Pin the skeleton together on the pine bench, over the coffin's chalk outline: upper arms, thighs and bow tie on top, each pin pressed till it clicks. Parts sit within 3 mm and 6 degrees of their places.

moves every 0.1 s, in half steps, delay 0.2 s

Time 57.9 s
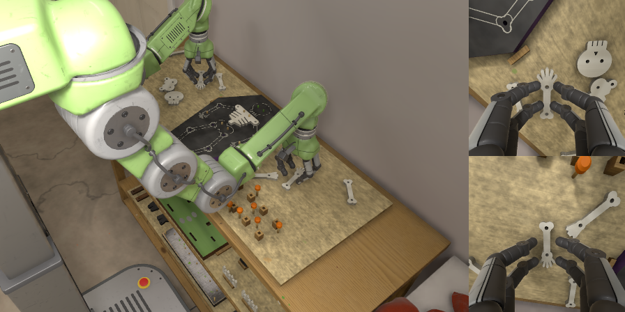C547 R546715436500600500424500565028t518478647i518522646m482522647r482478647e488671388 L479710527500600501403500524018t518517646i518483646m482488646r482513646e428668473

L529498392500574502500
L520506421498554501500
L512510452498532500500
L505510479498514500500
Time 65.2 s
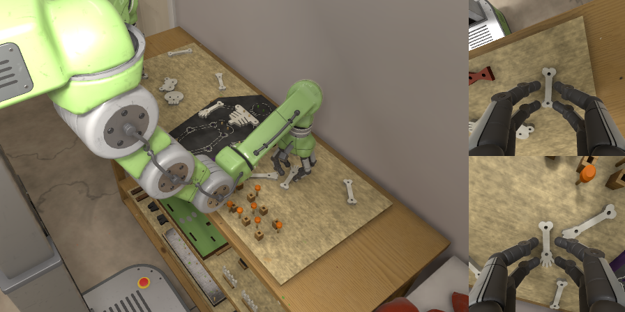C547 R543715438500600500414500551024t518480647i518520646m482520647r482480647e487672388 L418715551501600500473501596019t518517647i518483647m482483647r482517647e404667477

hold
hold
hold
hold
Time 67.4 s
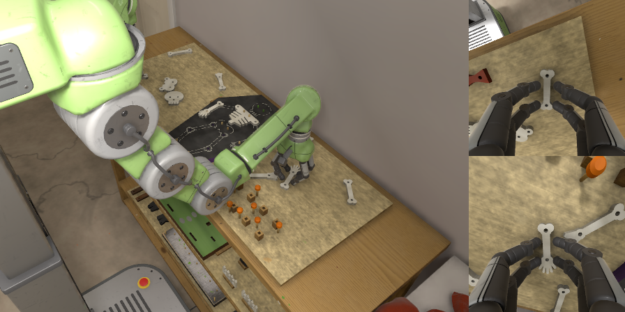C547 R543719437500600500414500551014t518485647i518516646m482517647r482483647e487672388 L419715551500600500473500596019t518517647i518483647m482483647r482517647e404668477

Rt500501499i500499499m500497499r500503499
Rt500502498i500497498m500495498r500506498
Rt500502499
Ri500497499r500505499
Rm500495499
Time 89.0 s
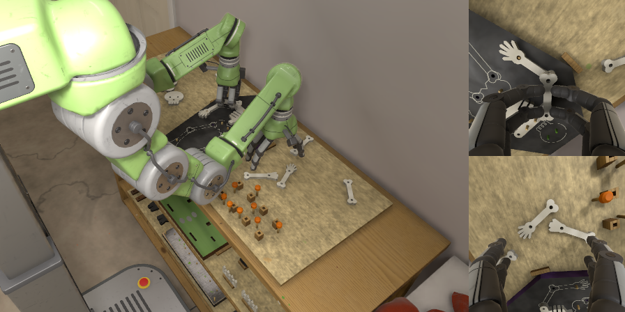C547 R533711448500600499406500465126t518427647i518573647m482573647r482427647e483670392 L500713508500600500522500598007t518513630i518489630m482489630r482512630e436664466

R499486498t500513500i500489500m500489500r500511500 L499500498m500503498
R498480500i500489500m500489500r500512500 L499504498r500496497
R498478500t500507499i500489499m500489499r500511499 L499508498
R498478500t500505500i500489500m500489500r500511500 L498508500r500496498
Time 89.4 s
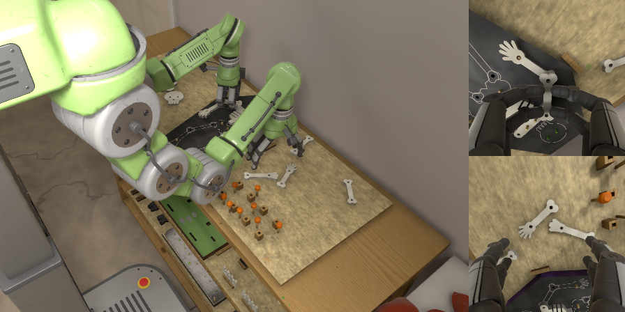C547 R533709448500600500406500465112t518437647i518565647m482565647r482435647e484670393 L500713508500600500522500598007t518512630i518489630m482489630r482512630e436664466

R499480498t500505500i500489500m500489500r500511500 L498506500m500503499
R499484498t500506500i500488500m500488500r500512500 Li500501500m500501500r500498500
R499490498t500507500i500488497m500489497r500512497 Lt500499500i500501500m500501500r500499500
Rt500508499i500488492m500488492r500512491 Lt500501500i500499500m500499500r500501500
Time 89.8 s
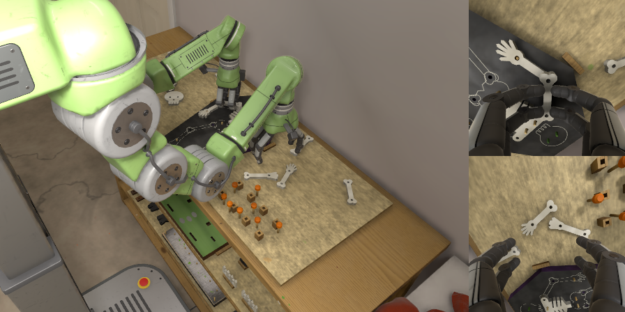C547 R533705448500600500406500465089t518445647i518550647m482550647r482450647e484668393 L500715508500600500522500598007t518512630i518489630m482489630r482512630e436664466

Rt500508500i500487486m500487486r500513486 Lt500502500i500498500m500498500r500502500
R497498495500492500500t500508496i500489487m500488487r500511487 L499492498t500503500i500497500m500497500r500503500
R492498492500478500500t500509493i500490492m500490492r500510493 L499484498t500503500i500495500m500496500r500503500
R483500485500456500500t500509489i500490497m500490497r500510497 L497474505500504500500
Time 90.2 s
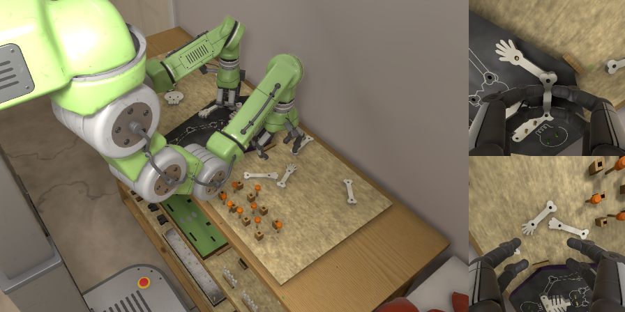C547 R533705448500600499406500465064t518454647i518534636m482534636r482466635e484668393 L500715508500600500522500598010t518514630i518488630m482488630r482513630e436664466

R473502477500430500500t500512487i500489499m500490499r500511499 L494468517500516500500r500502500
R468502471500410500500t500511492i500489500m500489500r500511500 L490468539500536500500t500502500i500498500m500498500r500502500
R465502468500398502500t500508496i500495500m500495500r500505500 L486476564500558500500r500502500
R467504469500400502500t500506499i500496500m500496500r500504500 L482486586500578500500
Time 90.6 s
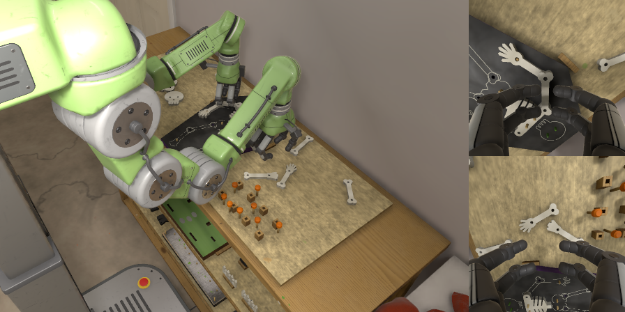C547 R529705445501600500426500432037t518468633i518522631m482522631r482478631e480669389 L500710510500600500529500596016t518516630i518484630m482484630r482516631e437662468

R470508472500408500500t500505500e468476463 L481494598500588500500e508482533
R476512480500428500500t500507500m500498500 L481504600502590500500
R483512485500456500500t500507500 L482516596500588500500
R492508492500480500500t500506500 L482532580500576500500
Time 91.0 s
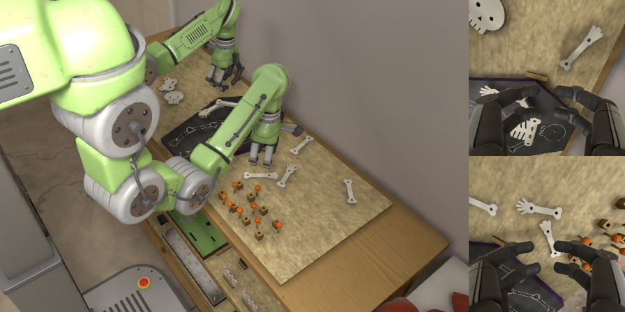C547 R522707439500600500491500400022t518478631i518516631m482517631r482484631e474666382 L496708531500600500581500559019t518518630i518483630m482483630r482517631e439656479

Rt500501499i500497499m500497499r500503499 L487542561502558499500
R499500498500498500500t500501500i500499500m500499500r500501500 L491544537502536499500
Rt500501500i500501500r500499500 L496534516502516499500
Ri500501500m500501500r500499500 L500522502502506499500
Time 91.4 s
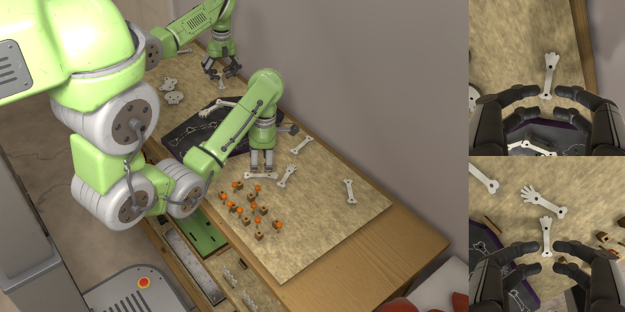C547 R521708438500600500500500400016t518482631i518515630m482515630r482485630e473667381 L493716545499600499598501520019t518518630i518483630m482483630r482517631e441650488

L499510498
L499502498
hold
hold
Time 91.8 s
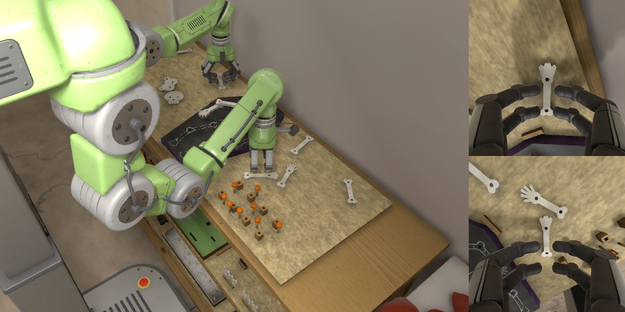C547 R521708438500600500500500400016t518484631i518516630m482516630r482484630e473667381 L493720546500600500598500517019t518518630i518483630m482483630r482517631e441650489

hold
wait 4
L499502496
L499508496
L499514496
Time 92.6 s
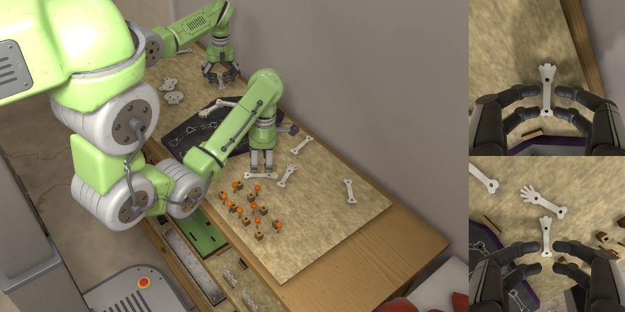C547 R521708438500600500500500400016t518484631i518516630m482516630r482484630e473667381 L493720546500600500598500517019t518518630i518483630m482483630r482517631e441650488

L499516498t500496500i500502500m500502500r500497500
L499514498t500494500i500505500m500505500r500495500
Lr500495500
L499502498t500497500i500505500m500505500r500495500
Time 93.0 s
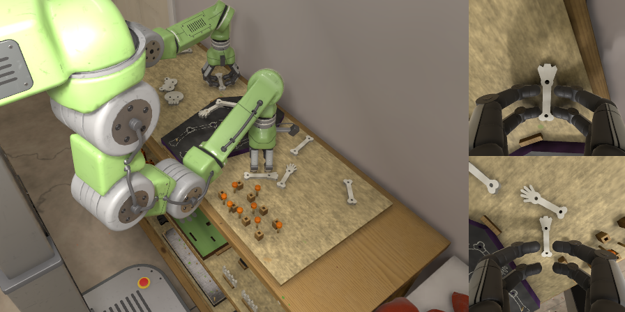C547 R521708438500600500500500400016t518484631i518516630m482516630r482484630e473667381 L493723545500600500598500517011t518513630i518486630m482486630r482514631e441650489

Lt500502500i500499500m500502500r500495500
Lt500500499i500502498m500502498r500498498
Lt500498498i500506497m500505497r500495497
Lt500495497i500509495m500508495r500492495
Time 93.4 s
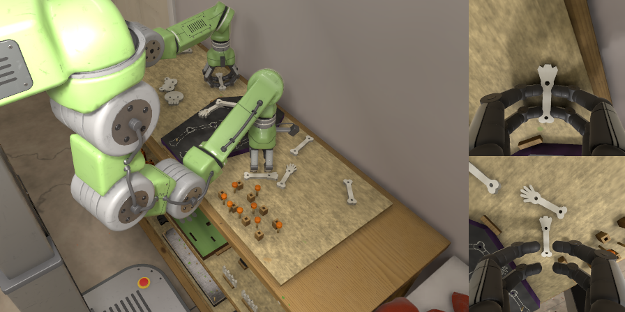C547 R521708438500600500500500400016t518484631i518516630m482516630r482484630e473667381 L493723546500600500598500517011t518514630i518487630m482487631r482512631e441650489

Lt500496498i500507497m500508496
hold
Lm500507497
L497496497
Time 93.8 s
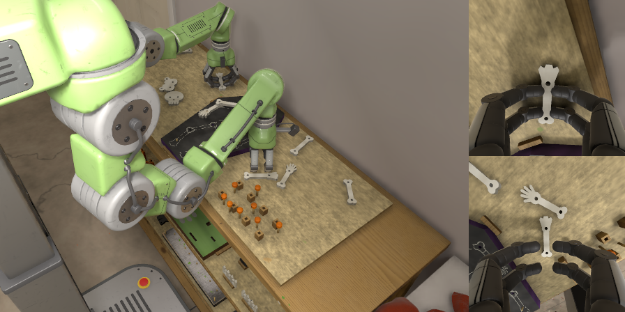C547 R521708438500600500500500400016t518484631i518516630m482516630r482484630e473667381 L493724545500600500598500517008t518513629i518489629m482488630r482512630e441650489

R498504500 L499492498
R498510500498500501500 L499488498
R498520500494500500500 L499482498
R498528500492500500500 L499478498
R496532499490500499500 L499476498
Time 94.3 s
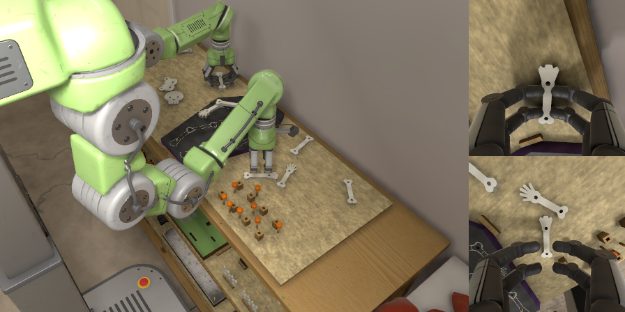C547 R521710438500600498500498400016t518484631i518516630m482516630r482484630e473667382 L493722545500600500598500517008t518513629i518489629m482488630r482512630e441651488

R496530499492500500500 L499478498
R496524499494500500500 L499486498
R496514499496500499500
R499506498
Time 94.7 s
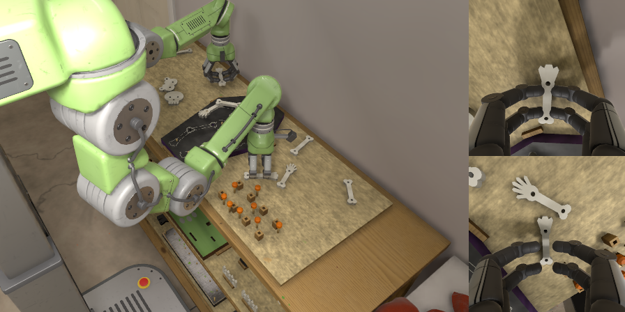C547 R520717438499600491500491400016t518484631i518516630m482516630r482484630e474668383 L493718546500600500598500517008t518513629i518489629m482488630r482512630e441650488

hold
hold
hold
R499504498 L493484486500488500500
R499508498 L487472470500474500500
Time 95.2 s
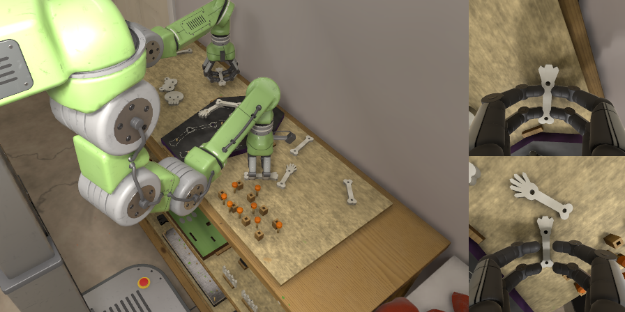C547 R520718438500600490500490400016t518484631i518516630m482516630r482484630e473668383 L493718545500600500598500517008t518513629i518489629m482488630r482512630e441650488

R499512498 L479462443500450500500
R500516498500500500500 L471462420500428500500
R500518498 L461472401500410500500
R499516496 L458488390500400502500
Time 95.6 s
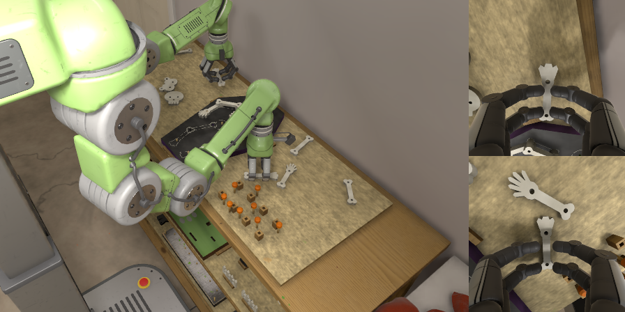C547 R520720438500600490500490400016t518484631i518516630m482516630r482484630e473669383 L489712535501600500587499548007t518512629i518489630m482489630r482512630e435658480

R499510498 L459498386498396501500
R500506500 L459500386498394501500
R501502502506500500500 L457500386498392501500
R500500506512500501500 L457500386498392501500
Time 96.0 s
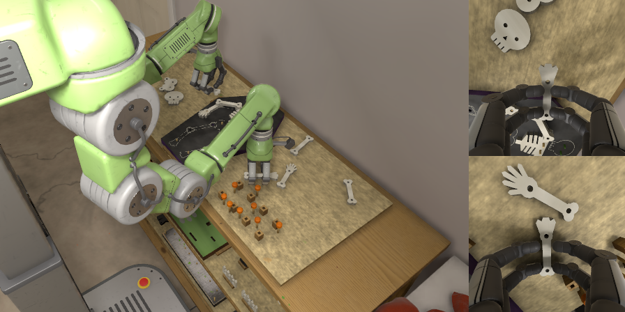C547 R520723438500600490500490400016t518484631i518516630m482516630r482484630e473670383 L481710513501600501533499594007t518512629i518489630m482489630r482512630e424669464

R500502506515500500500 L457502386498392501500
R502502507513500499500t500503500i500498500m500497500r500502500 L458504388498394501500
R501502504508500500500t500505500i500495500m500495500r500505500 L461508395498402500500
L464510406498412500500
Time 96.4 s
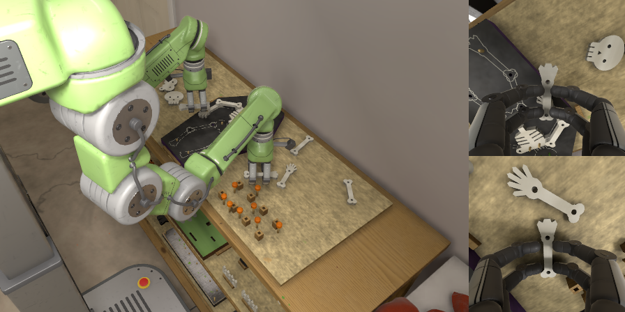C547 R521723440500600498500498400015t518484630i518516630m482516630r482484630e473671381 L473710493500600501467499595007t518512629i518489630m482489630r482512630e412675450

Rt500504500i500495500m500495500r500505500 L474514432496434501500
Rt500500499i500498499m500498499r500502499 L484518459496460501500
Rt500502497i500495496m500495496r500505496 L492516482498482501500r500493497
Rt500504497i500492495m500492495r500508495 L498508493
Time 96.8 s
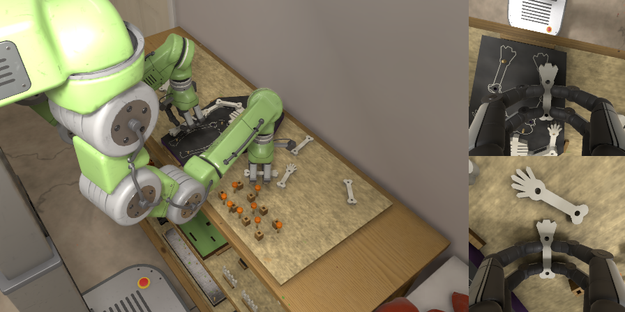C547 R521723440500600500500500400009t518488631i518513631m482512631r482487631e473671381 L467712476500600500423500564007t518512629i518489630m482489630r482512630e403678443

Ri500493496r500507496 L500502498
Ri500494497 Le489470493
R499498498 Lr500493496e489472493
Rt500502499i500495498m500494498r500506498 Le489472493
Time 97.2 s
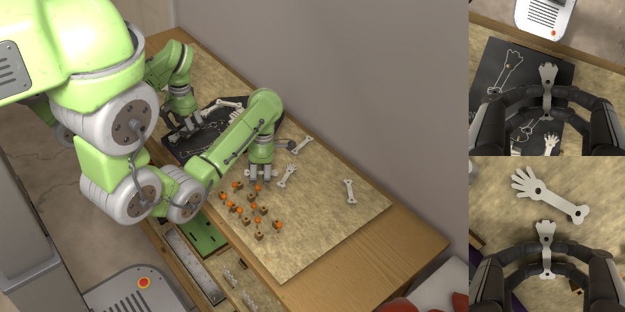C547 R521724440500600500500500400008t518488630i518512629m482512630r482488630e473671381 L466714475500600500420500560007t518512629i518489630m482489630r482512630e402678443

Ri500496499m500496498r500504498
hold
Ri500496498
hold
hold
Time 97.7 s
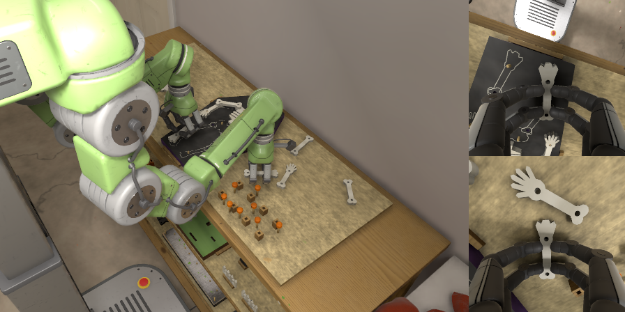C547 R521724440500600500500500400008t518488630i518512630m482512630r482488630e473671381 L466714475500600500420500560007t518512629i518489630m482489630r482512630e402678443

hold
R498494500m500495498r500505498 L498500500
R498488500m500495497r500505497 L498502500500498498500
R499478498i500495497 L498506500
R499472498m500494497r500506497 L498510500500498500500
R499468498 L500512498
R500468500 L500512498
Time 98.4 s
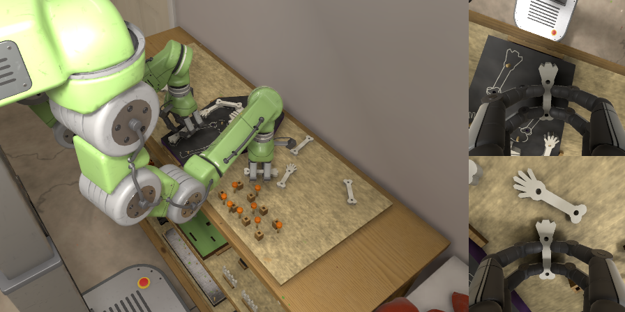C547 R521721440500600500500500400008t518488630i518512630m482512630r482488630e473670381 L466715475500600500419500559007t518512629i518489630m482489630r482512630e402679443

R500468500 L498510500
R500470500 L498506500t500498499i500504498m500505498r500495498
R498476500 Lt500499499i500502499m500502499r500498499
R499484498 L499500498t500501500i500499500m500499500r500501500
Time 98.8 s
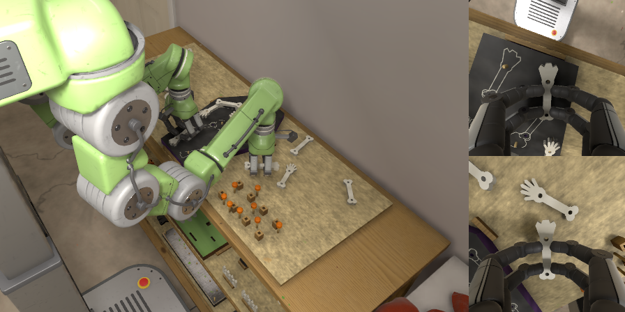C547 R521714440500600500500500400008t518488630i518512630m482512630r482488630e473668382 L467717475500600500419500559007t518512629i518489630m482489630r482512630e401680443

R499490498 Lt500502500
R498494500 L498498500t500503500i500497500m500497500r500503500
R496492501500506500500 L498488500t500503500i500497500m500497500r500503500
R491490502500516500500 L498478501i500496500m500496500r500503500
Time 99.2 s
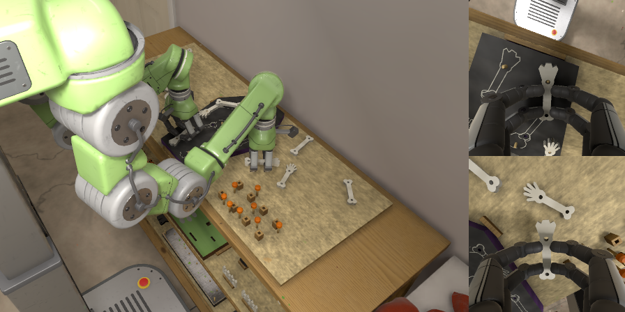C547 R521711440500600500500500400008t518488630i518512630m482512630r482488630e474667382 L466718475500600500419500559009t518513629i518488630m482488630r482512630e401680443

R478488507500538500500 L495468513500496500500t500502501m500497501r500502501
R466488512500560500500 L490464532500492500500t500502501i500497501m500497501r500503501
R456490518500580500500t500503498 L481472565500488500500t500507501i500492501m500492501r500508501
R451496521500592500500t500504498i500494497m500493497r500507497 L474482593500484500500t500512501i500487501m500487500r500513500
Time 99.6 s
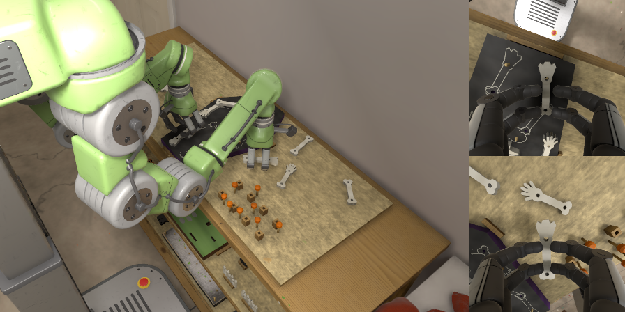C547 R518709441500600500481500402008t518488630i518512630m482512630r482488630e472668383 L466713477500600500418500557016t518516630i518484630m482484630r482516630e403677444

R447500522500598500500 L470492612502480500500t500515502i500485502m500485502r500515502
R447502522500598500500 L468498620502478500500i500489502
R447502522500600500500r500507496e485504502 L467500624502476500500
R447502522500600502500e486500505 L467502624502476500500
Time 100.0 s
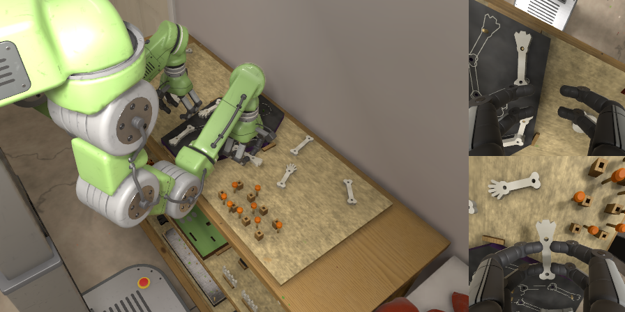C547 R508709446500600500425500434008t518488630i518512630m482512630r482488630e469671383 L461710496500600499412501547044t518530632i518471632m482470632r482529632e408674451

R445504521500600502500 L467504624502476500500
R448506520500600500500 L468508620502476500500
R448504520500600500500e488506507 L470508612504478501500
R448504520502600500500 L473512596504482501500
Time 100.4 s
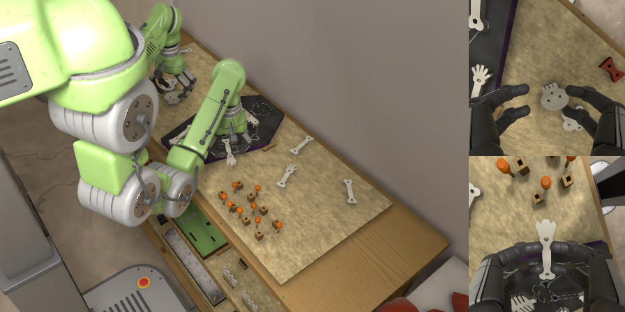C547 R496710451501600500400501508008t518488630i518512630m482512630r482488630e466672384 L453711525500600498404501529051t518534632i518467633m482467633r482533633e413673465

R448504520502600500500 L483514566502488499500
R448504520502600500500 L491514537502492499500
R452506517500590502500 L497510514
R459508514500578502500
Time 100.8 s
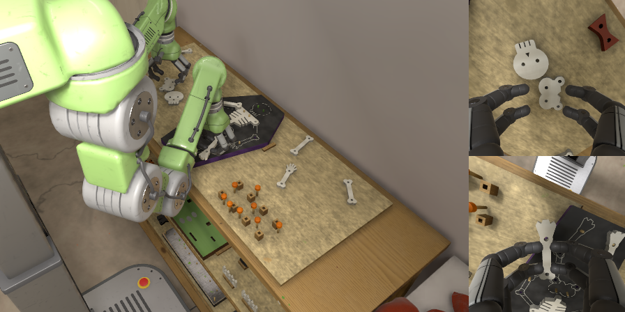C547 R485711456501600500430501571008t518488630i518512630m482512630r482488630e463674386 L449714541500600499402501520051t518534632i518467633m482467633r482533633e415671475

R473510510502556500500
R484512504502532500500 L501500496
R494510500500514500500e500506500 Le498462493
R499506498
